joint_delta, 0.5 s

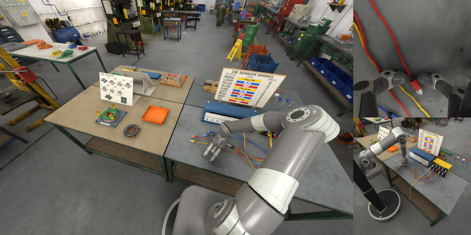R joints 31 57 37 112 -73 40 -112, 548 -2 3, 0 0 -100, -87 49 0, 21, tips 0 -23 157, 30 124 157, 0 21 159, -30 125 157. Torso joints 842. Base. Camera 15 179 890, 64 19 -74, 29 -96 0

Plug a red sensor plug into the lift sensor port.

R499502498500499499501490t500506501i500500500m500495501r500500500 B500500500
